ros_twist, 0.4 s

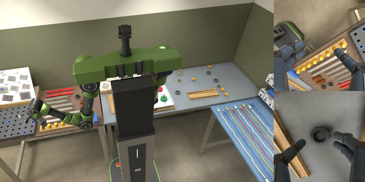R 516 -6 46, 0 -1 -100, -11 -99 1, 59, tips 0 -39 145, 12 38 147, -12 38 146. L 151 635 261, 0 0 -100, 67 74 0, 64, tips 0 41 145, 12 -40 146, -12 -40 146. Base. Camera -907 151 1423, 72 -15 -68, -23 -97 -2

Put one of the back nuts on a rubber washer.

right_twist: {linear: {x: 0.000, y: 0.000, z: -0.035}, angular: {x: 0.00, y: 0.01, z: -0.01}}
right_gripper: {position: 0.060}
right_thumb: {thumb_x: 0.000, thumb_y: 0.000, thumb_z: 0.000}
right_index: {index_x: 0.000, index_y: 0.000, index_z: 0.000}
right_middle: {middle_x: 0.000, middle_y: 0.000, middle_z: 0.000}
left_twist: {linear: {x: 0.000, y: 0.000, z: 0.000}, angular: {x: 0.00, y: 0.00, z: 0.00}}
left_gripper: {position: 0.064}
left_thumb: {thumb_x: 0.000, thumb_y: 0.000, thumb_z: 0.000}
left_index: {index_x: 0.000, index_y: 0.000, index_z: 0.000}
left_middle: {middle_x: 0.000, middle_y: 0.000, middle_z: 0.000}
cmd_vel: {linear: {x: 0.000, y: 0.000}, angular: {z: 0.000}}
